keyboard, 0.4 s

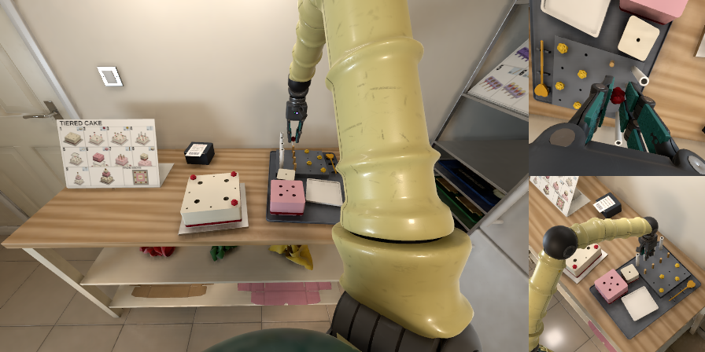R 127 417 805, 0 100 1, -100 0 7, 20. Base. Head -37 38. Camera 615, 0 62 78, 100 0 0

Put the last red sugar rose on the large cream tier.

> a74 r14 s62 x10
